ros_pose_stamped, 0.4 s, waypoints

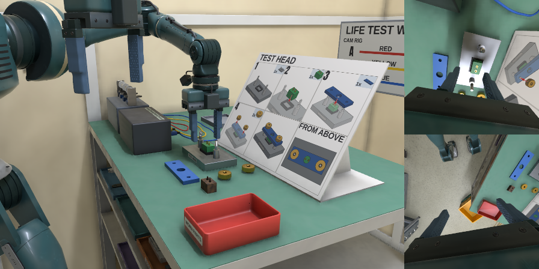R 414 42 1109, 0 0 -100, 0 100 0, 110. L 389 405 920, 0 0 -100, 62 78 0, 53. Base. Camera 776 -363 1178, -44 85 -29, 89 46 -1
right_pose: {position: {x: 0.4144, y: 0.0423, z: 1.1090}, orientation: {x: 0.000, y: 1.000, z: 0.000, w: 0.001}}
right_gripper: {position: 0.1100}
left_pose: {position: {x: 0.3894, y: 0.4052, z: 0.9201}, orientation: {x: 0.331, y: 0.944, z: 0.000, w: 0.000}}
left_gripper: {position: 0.0534}
base: {forward: 0.0000, left: 0.0000, turn_left: 0.000}

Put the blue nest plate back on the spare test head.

right_pose: {position: {x: 0.4146, y: 0.0420, z: 1.1090}, orientation: {x: 0.001, y: 1.000, z: 0.000, w: 0.001}}
left_pose: {position: {x: 0.3769, y: 0.3190, z: 0.9113}, orientation: {x: 0.330, y: 0.944, z: 0.000, w: 0.000}}
left_gripper: {position: 0.0678}
base: {forward: 0.0001, left: 0.0000, turn_left: 0.000}
